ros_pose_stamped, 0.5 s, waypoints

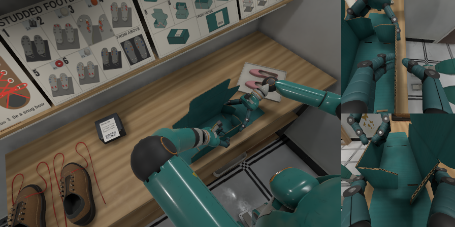R 501 -115 854, -3 89 -45, 100 3 1, 126, tips 0 -74 145, 12 75 145, -12 75 145. L 427 -14 887, -4 -74 -67, -100 -1 7, 14, tips 0 17 145, 12 -14 145, -12 -15 146. Base. Camera 203 298 1636, 51 -19 -84, -48 -87 -10
right_pose: {position: {x: 0.5009, y: -0.1148, z: 0.8535}, orientation: {x: -0.591, y: -0.615, z: -0.366, w: 0.373}}
right_gripper: {position: 0.1261}
right_thumb: {thumb_x: 0.0000, thumb_y: -0.0737, thumb_z: 0.1451}
right_index: {index_x: 0.0115, index_y: 0.0748, index_z: 0.1450}
right_middle: {middle_x: -0.0115, middle_y: 0.0752, middle_z: 0.1455}
left_pose: {position: {x: 0.4265, y: -0.0142, z: 0.8869}, orientation: {x: 0.658, y: -0.634, z: 0.264, w: 0.308}}
left_gripper: {position: 0.0144}
left_thumb: {thumb_x: 0.0000, thumb_y: 0.0171, thumb_z: 0.1452}
left_index: {index_x: 0.0115, index_y: -0.0142, index_z: 0.1454}
left_middle: {middle_x: -0.0115, middle_y: -0.0146, middle_z: 0.1465}
base: {forward: 0.0000, left: 0.0000, turn_left: 0.000}

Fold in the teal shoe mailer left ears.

right_pose: {position: {x: 0.5017, y: -0.1144, z: 0.8490}, orientation: {x: -0.594, y: -0.612, z: -0.364, w: 0.375}}
right_gripper: {position: 0.1166}
right_thumb: {thumb_x: 0.0000, thumb_y: -0.0522, thumb_z: 0.1506}
right_index: {index_x: 0.0115, index_y: 0.0653, index_z: 0.1479}
right_middle: {middle_x: -0.0115, middle_y: 0.0565, middle_z: 0.1511}
left_pose: {position: {x: 0.3789, y: 0.0697, z: 0.9178}, orientation: {x: 0.659, y: -0.636, z: 0.263, w: 0.303}}
left_gripper: {position: 0.0540}
left_thumb: {thumb_x: 0.0000, thumb_y: 0.0364, thumb_z: 0.1452}
left_index: {index_x: 0.0115, index_y: -0.0354, index_z: 0.1467}
left_middle: {middle_x: -0.0115, middle_y: -0.0352, middle_z: 0.1465}
base: {forward: 0.0000, left: -0.0003, turn_left: 0.000}
